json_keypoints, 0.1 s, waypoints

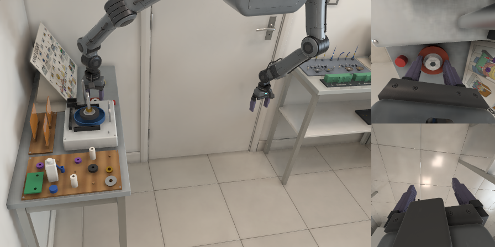R 170 -270 670, 0 0 -100, 11 -99 0, 94. L 257 635 827, 0 0 -100, 42 91 0, 51. Base. Camera -1148 839 1777, 71 -35 -61, -38 -92 8
{"right": {"points": [169.7, -270.4, 789.5, 163.3, -213.9, 669.4, 176.4, -327.1, 669.6]}, "left": {"points": [257.6, 635.4, 947.0, 272.1, 667.4, 827.0, 242.5, 603.3, 827.1]}, "base": [0.0, 0.0, 0.000]}

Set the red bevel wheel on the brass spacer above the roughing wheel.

{"right": {"points": [170.1, -270.2, 789.9, 163.7, -213.7, 669.9, 176.8, -326.9, 670.0]}, "left": {"points": [257.6, 635.3, 947.5, 261.5, 644.4, 827.5, 253.2, 626.2, 827.5]}, "base": [-0.1, -0.2, 0.000]}
